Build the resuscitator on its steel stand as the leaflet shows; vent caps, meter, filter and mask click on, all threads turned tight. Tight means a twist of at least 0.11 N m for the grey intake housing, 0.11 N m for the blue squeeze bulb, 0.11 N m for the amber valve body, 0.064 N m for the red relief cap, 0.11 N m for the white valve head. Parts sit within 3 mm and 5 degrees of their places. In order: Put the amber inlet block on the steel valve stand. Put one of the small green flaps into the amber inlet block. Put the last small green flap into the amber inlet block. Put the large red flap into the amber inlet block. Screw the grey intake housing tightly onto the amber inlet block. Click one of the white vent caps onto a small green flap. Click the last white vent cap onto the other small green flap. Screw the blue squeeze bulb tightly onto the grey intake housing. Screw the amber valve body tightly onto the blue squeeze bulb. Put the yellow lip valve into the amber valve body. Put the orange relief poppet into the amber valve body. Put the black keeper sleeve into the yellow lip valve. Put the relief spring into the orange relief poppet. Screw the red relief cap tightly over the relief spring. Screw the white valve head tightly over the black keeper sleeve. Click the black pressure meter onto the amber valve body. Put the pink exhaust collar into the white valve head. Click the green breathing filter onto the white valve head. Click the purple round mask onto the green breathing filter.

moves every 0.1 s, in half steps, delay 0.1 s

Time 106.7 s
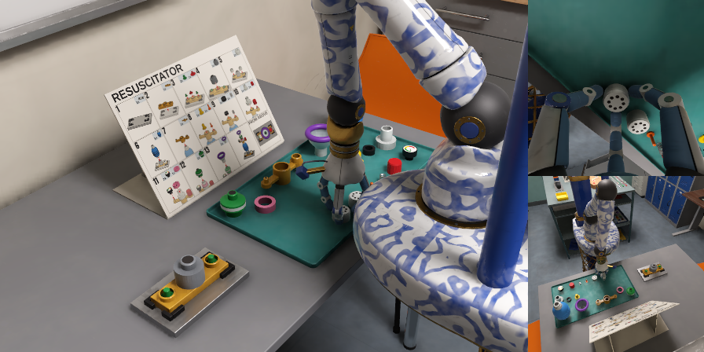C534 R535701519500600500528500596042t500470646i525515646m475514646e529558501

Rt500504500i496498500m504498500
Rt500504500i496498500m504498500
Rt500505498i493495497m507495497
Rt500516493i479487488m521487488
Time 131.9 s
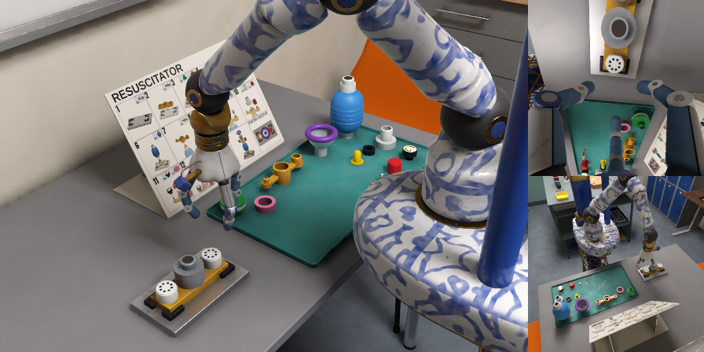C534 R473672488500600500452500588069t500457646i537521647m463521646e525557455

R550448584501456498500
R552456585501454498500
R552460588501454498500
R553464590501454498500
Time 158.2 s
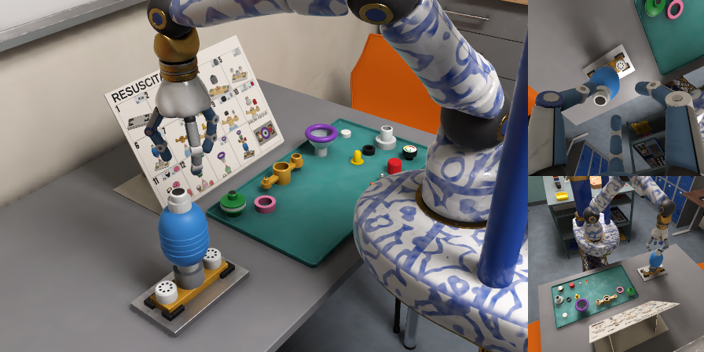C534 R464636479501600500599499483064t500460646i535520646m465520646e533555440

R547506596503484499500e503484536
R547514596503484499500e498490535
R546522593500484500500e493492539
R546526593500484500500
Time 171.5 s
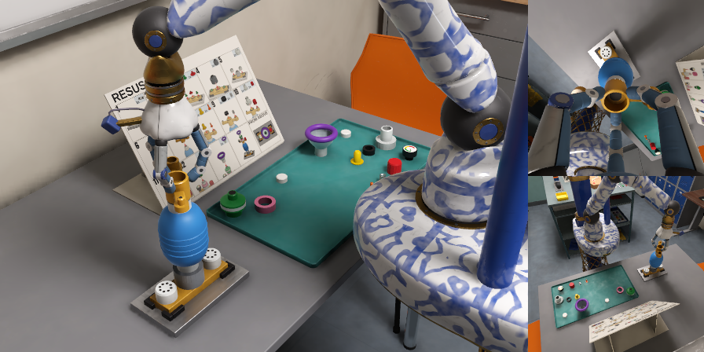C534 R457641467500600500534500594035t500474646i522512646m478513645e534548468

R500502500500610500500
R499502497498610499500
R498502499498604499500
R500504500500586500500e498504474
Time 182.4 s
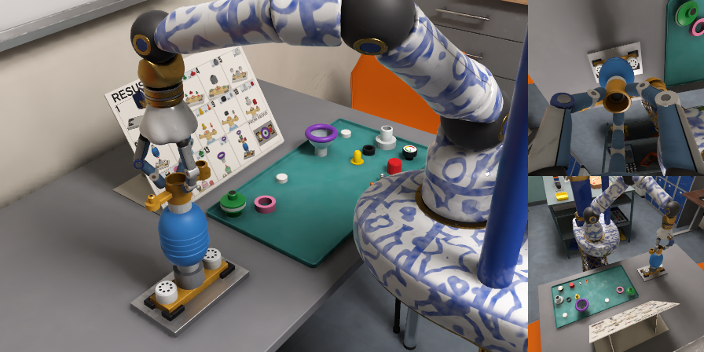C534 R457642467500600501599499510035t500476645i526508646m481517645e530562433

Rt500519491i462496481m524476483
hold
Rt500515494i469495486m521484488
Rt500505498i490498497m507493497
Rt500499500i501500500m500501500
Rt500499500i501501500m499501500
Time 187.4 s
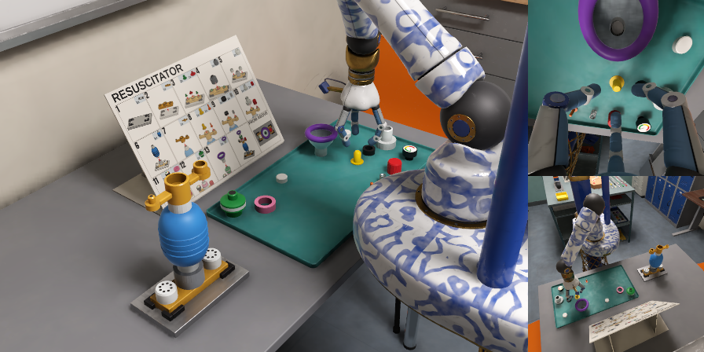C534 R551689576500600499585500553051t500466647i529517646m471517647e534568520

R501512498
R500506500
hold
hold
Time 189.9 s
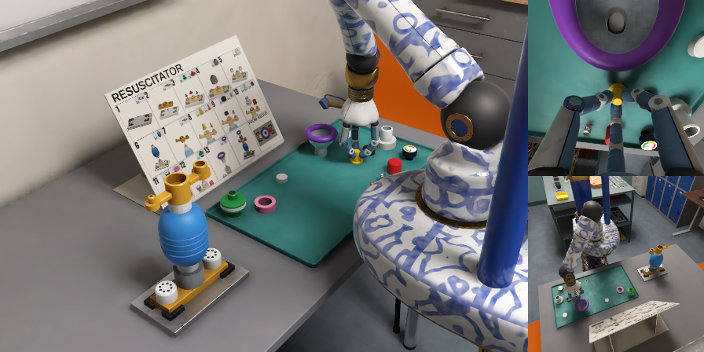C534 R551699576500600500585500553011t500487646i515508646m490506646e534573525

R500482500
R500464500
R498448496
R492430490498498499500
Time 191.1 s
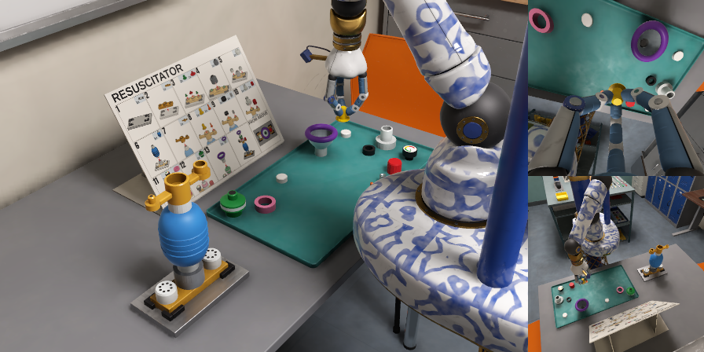C534 R538659561500600500579500562011t500487646i515508646m490506646e538549494

R441440430498490499500
R438444427498490499500
R437448425498488499500
R436454423498488499500e540482455
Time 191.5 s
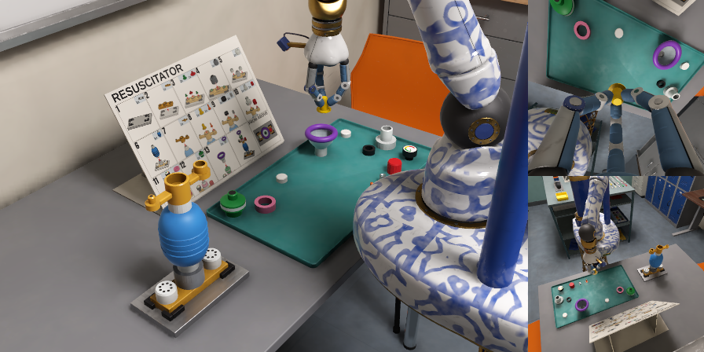C534 R525646546500600500574500568011t500487646i515508646m490506646e547541479

R434456422497490501500e536486464
R432458421499490502500e533488472
R435460421499490502500
R435464418497490501500
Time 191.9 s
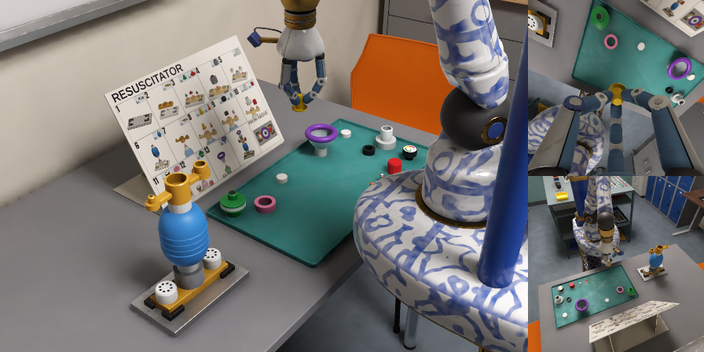C534 R511637530500600500568500573011t500487646i515508646m490506646e556538471

R433468420498490499500
R432472418498488499500
R430472417499488502500
R432474418499490502500
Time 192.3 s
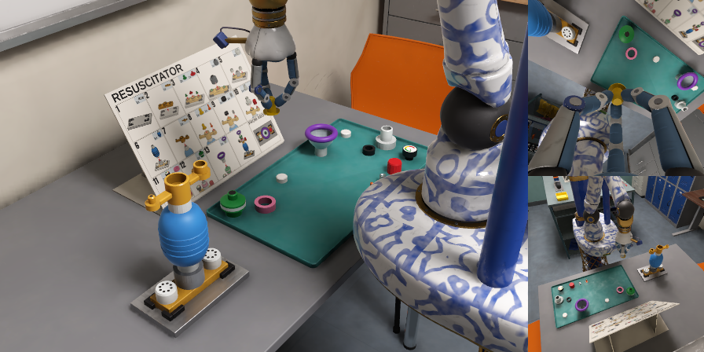C534 R497629512501600500562499579011t500487646i515508646m490506646e558537467

R430478417499490502500
R430482415497488501500e463518461
R430486415497488501500
R430490415500490500500
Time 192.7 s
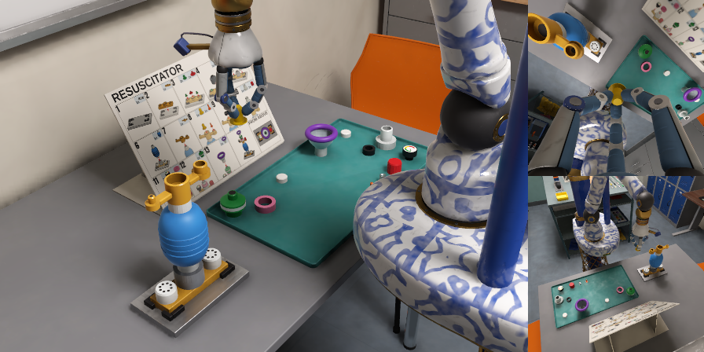C534 R482625495501600500555500583011t500487646i515508646m490506646e552539460

R431494416500490500500
R433500420499492502500
R438508427499494502500
R447518438499494502500
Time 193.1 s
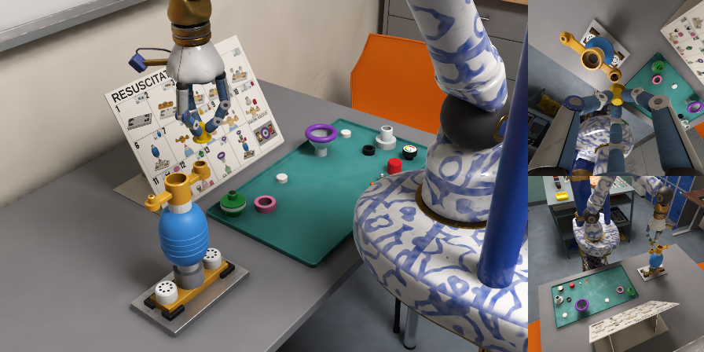C534 R467623477501600500549499587011t500487646i515508646m490506646e543545452

R462526453
R477530473
R489528488
R497522498
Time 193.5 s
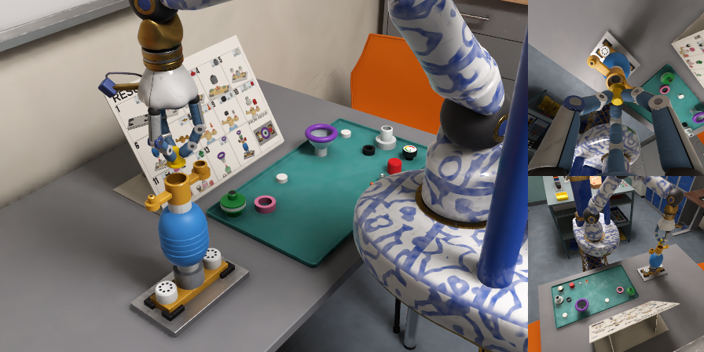C534 R458629466501600500547500588011t500487646i515508646m490506646e536550448

R500512500
hold
R502502501
hold
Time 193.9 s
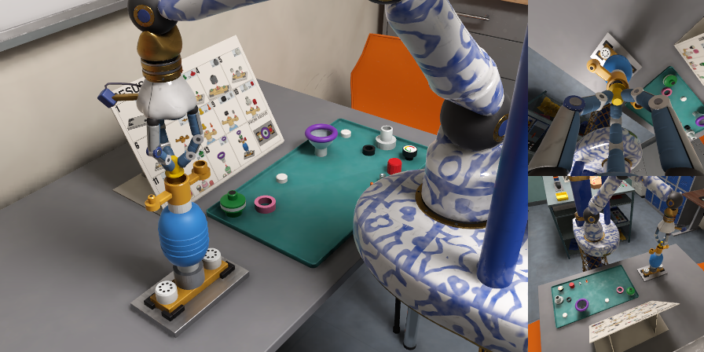C534 R458632466500600500547500588011t500487646i515508646m490506646e535551447

hold
R500498500
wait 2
Rm518489488
hold
R500504500
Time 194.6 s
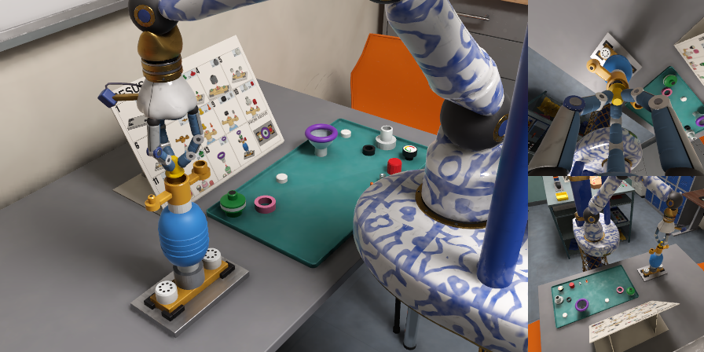C534 R458632466500600500547500588011t500487646i515508646m490506646e535551447

R500508500
R502512501
R502516501
R500518500
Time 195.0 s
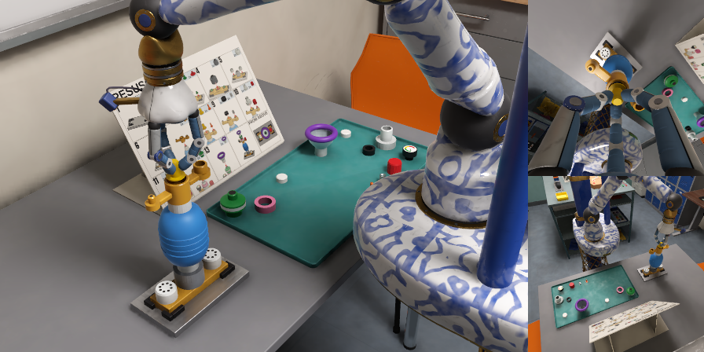C534 R458634466500600500547500588011t500487646i515508646m490506646e535551447

R500520500
R500516500
R500510500
hold
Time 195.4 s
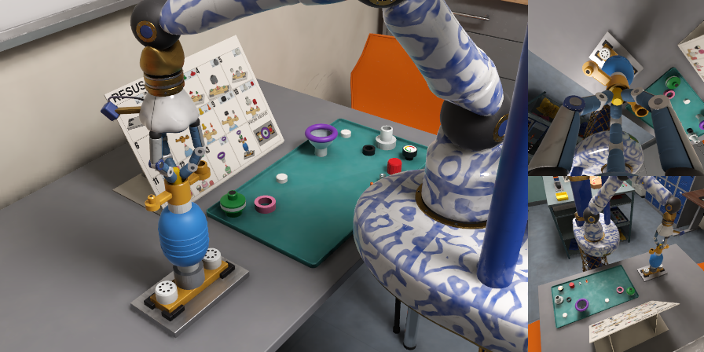C534 R458638466500600500547500588011t500487646i515508646m490506646e534552447

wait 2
Rt500508496i490494495m509494495
Rt500501500i499500500m501500500
Rt500499500i501500500m499500500
Rt500498500i501501500m499501500
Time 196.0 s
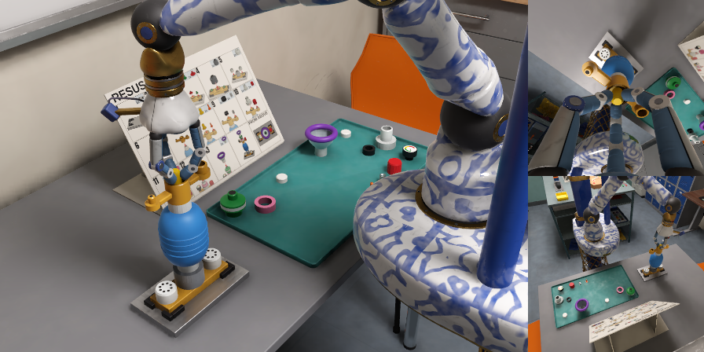C534 R458638466500600500547500588014t500486647i516509646m489507647e534552447

Rt500498499i501501499m499501499
Rt500498499i502501499m498501499
Rt500493500i506503500m492504500
hold
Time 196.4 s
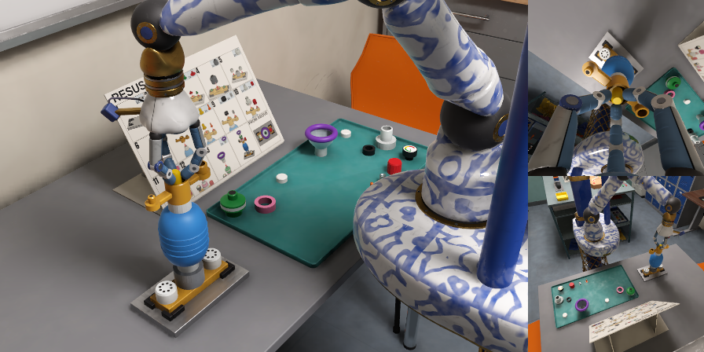C534 R458638466500600500547500588018t500483646i517510646m487508646e534552447

Ri503502501
Rt500498500i499500500
R500496500
R500490500i499499500
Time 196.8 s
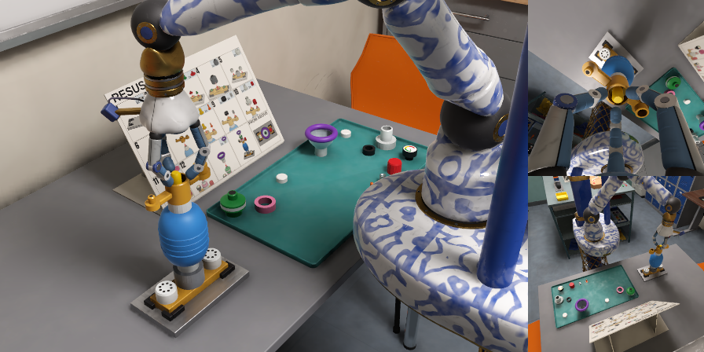C534 R458638466500600500547500588030t500477646i521512646m480511647e534552447

R500482500
R500474500
R500474500
R500480500
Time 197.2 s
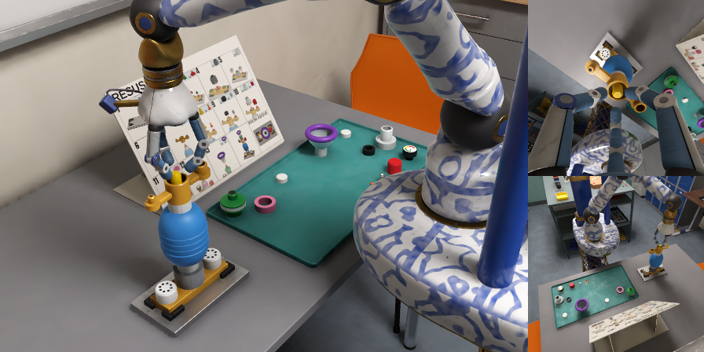C534 R458634466500600500547500588030t500477646i520512646m480511647e535551447

R500488500
R500494500
hold
hold
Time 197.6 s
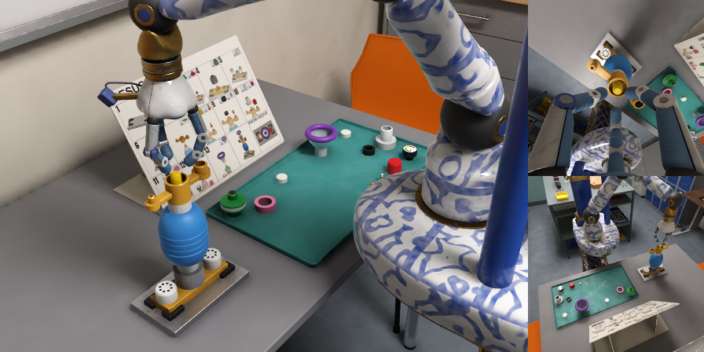C534 R458631466500600500547500588030t500477646i520512646m480511647e535551448

R500492500m501500500
R502482501i499500500e501500496
R503470502
R507462504
R519462515501498498500
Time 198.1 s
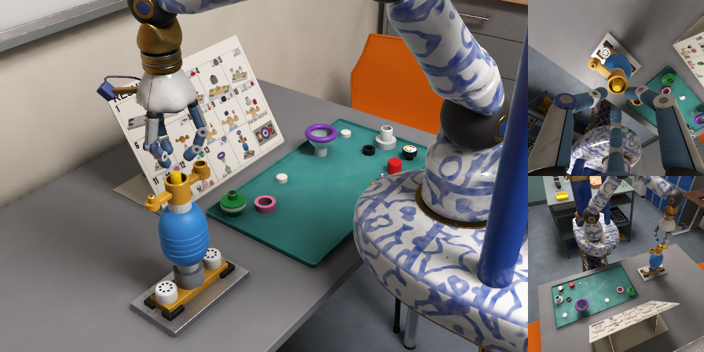C534 R458628466500600500547500588029t500477646i520512646m481511647e536551447

R535472531501496498500
R554482546500496500500
R569492558500494500500
R579502565498492499500
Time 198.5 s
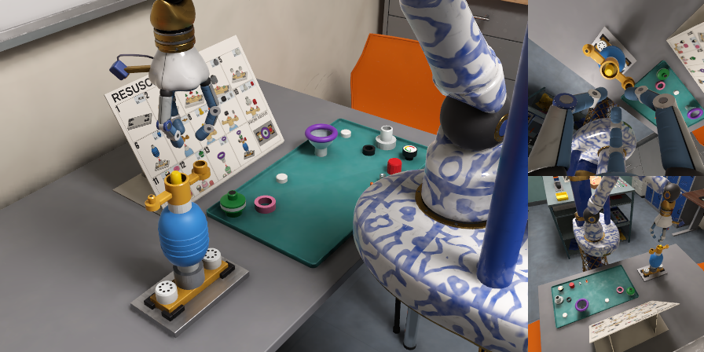C534 R465622472500600500545500589029t500477646i520512646m481511647e543545451

R584510568499492497500
R586516569501492498500
R584520568501490498500
R583524567501490498500
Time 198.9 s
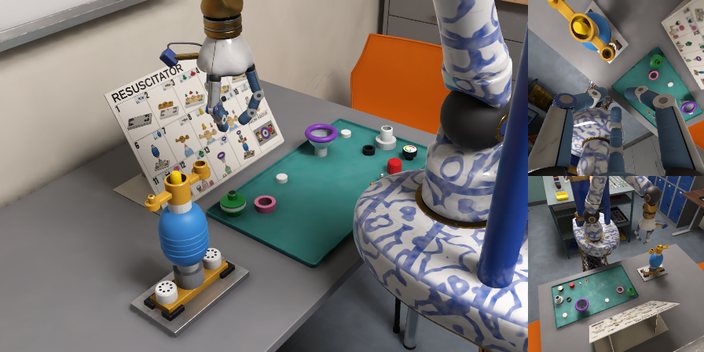C534 R482624486500600499540500592029t500477646i520512646m481511647e557538461

R581528566501492498500
R581532566501492498500
R581534566501492498500
R581536566501492498500
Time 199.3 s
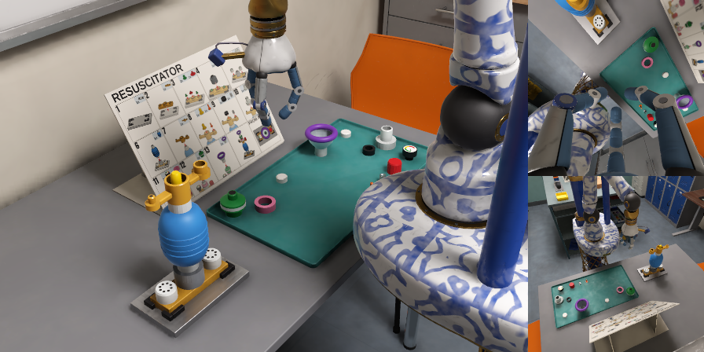C534 R500630500500600499534500594029t500477646i520512646m481511647e570535473

R579540565501492498500e545500537
R576544563503492499500
R574548562503490499500
R574550562501490498500
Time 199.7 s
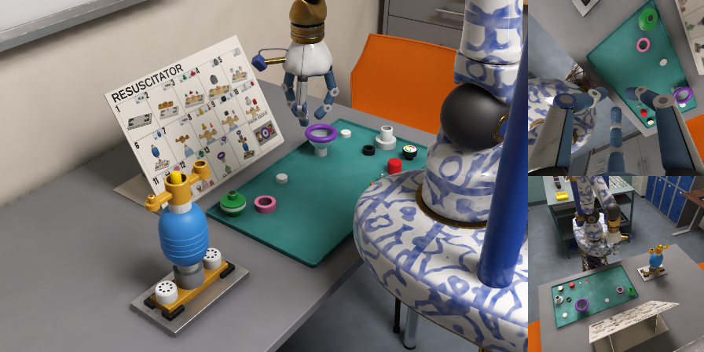C534 R517638513501600500528500596029t500477646i520512646m481511647e579535481

R574554559501492498500
R569558558501492498500e402504452
R568562560503492499500e374514462
R565572558503490499500
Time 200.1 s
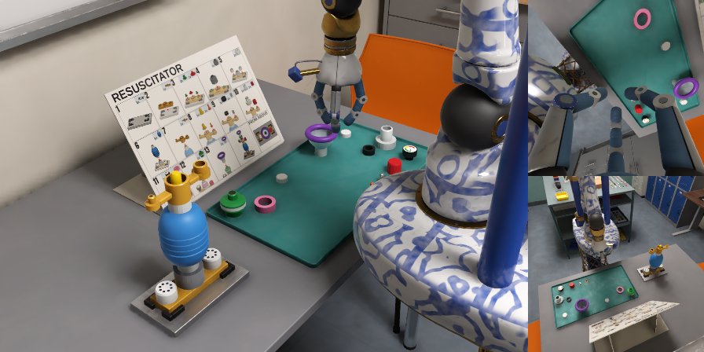C534 R533649526500600499521501598029t500477646i520512646m481511647e571535476

R563574554503490499500
R560580550503490499500
R554586546501492498500
R545590537501492498500
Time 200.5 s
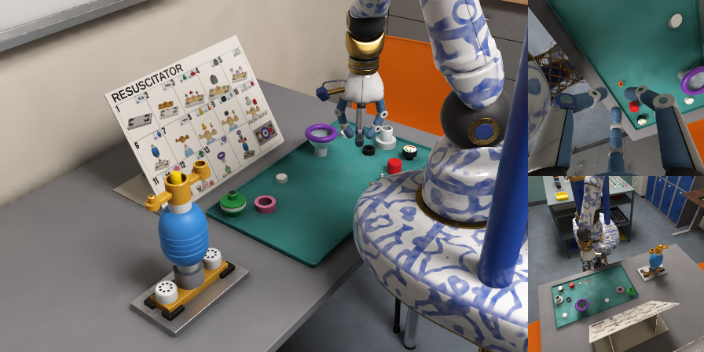C534 R546666536501600500515500599029t500477646i519512646m481511647e550541483

R534588528
R522578517502496501500
R512564511
R507548504502498501500
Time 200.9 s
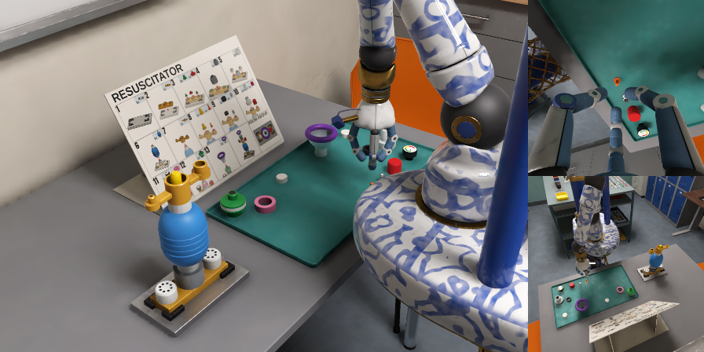C534 R554684542502600500511500599029t500477646i519512646m481511647e543550504

R502534501
R500522500
R500512500
R500504500
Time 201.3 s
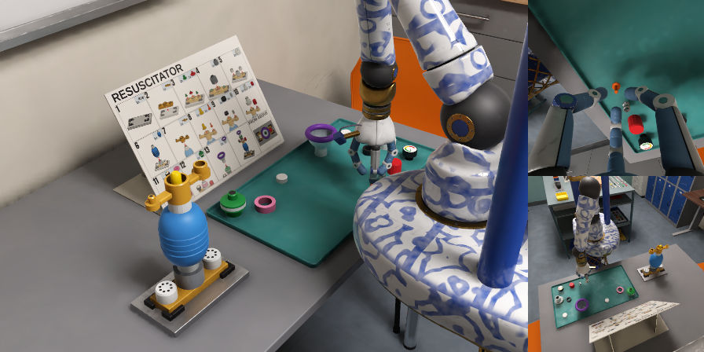C534 R555693543501600500510500600029t500477646i519512646m481511647e543555512

hold
hold
R500506500t500504500i496497500m504497500
R500512500499500502500
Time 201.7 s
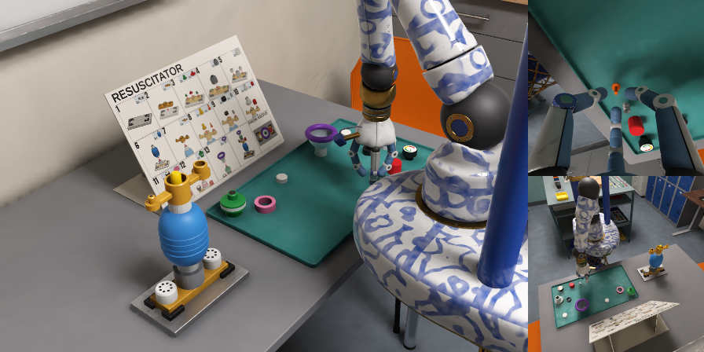C534 R555694543501600500510500600029t500477646i519512646m481511647e544555513

R500518500t500504500m505497500
R502522501t500504500i496498500m505497500
R502522501t500504500i496498500m505497500
R499516502t500504500i496498500m505497499
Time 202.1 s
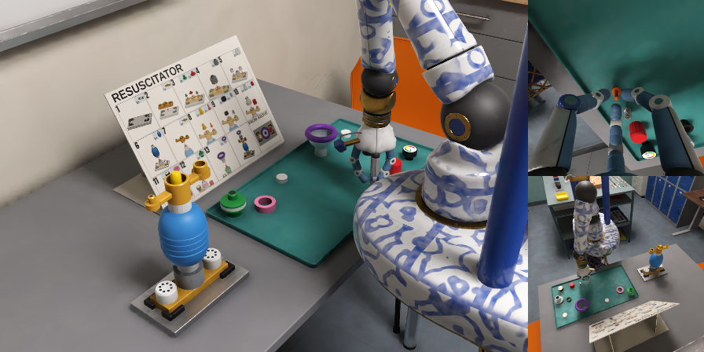C534 R555698543500600500510500600017t500483646i515509647m486508647e545557517

R500508500t500504500i496498500m505497499
Rt500504500i496498500m505497500
Rt500504500i496497500
Rt500504500i496497500m504498500
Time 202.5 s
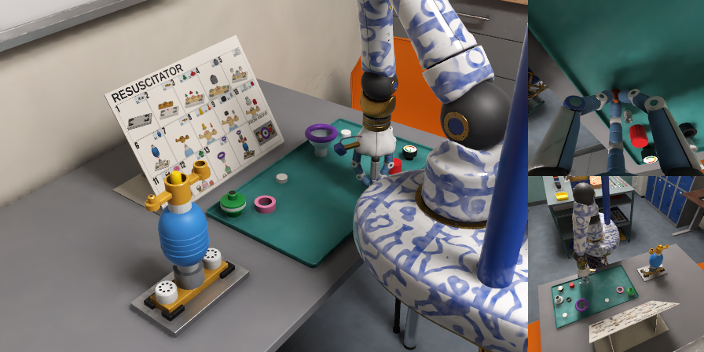C534 R555700543500600500510500600006t500488646i510506647m492505647e546559520

Rt500505500i495497500m504498500
Rt500504498i494497496m506496496
Rt500508495i488493492m512493492
Rt500512492i484490488m517490487
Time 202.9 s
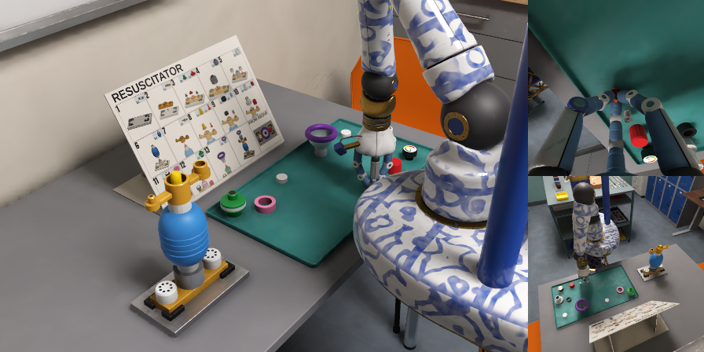C534 R555699543500600500510500600002t500490647i508505647m494503647e546559520

R500498500t500510494i487492491m513493491
R500492500t500508496i490494494m510495494
R498482499i490494493
R498464499
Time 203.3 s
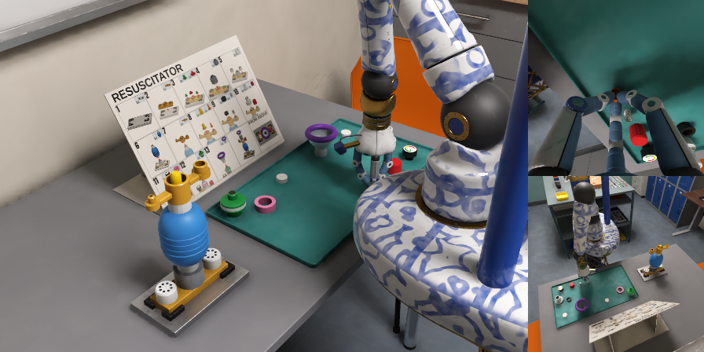C534 R555698543500600500510500600001t500490646i508505646m495503646e546558519

R497448498
R491430492498498499500i489493493m510494493
R483414486498496499500t500510495i487492492m512493492
R471404478500494500500t500511494i486491491m513493491e505450395
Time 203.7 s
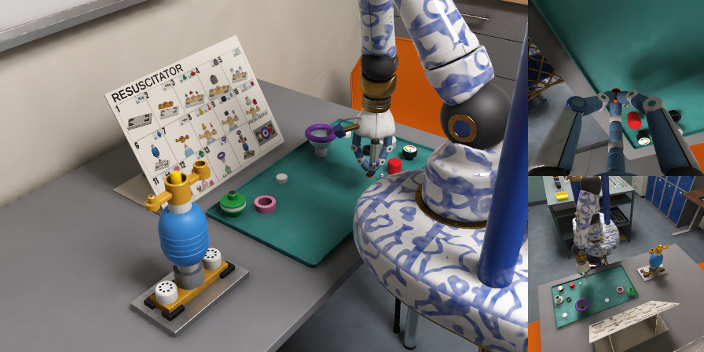C534 R553686542500600500509500600001t500490646i508505646m495503646e544552508

R461404472500492500500t500512493i485490490m514493490e522452395
R451406462498490499500
R446414459498490499500t500511494m514493491
R439420454498490499500
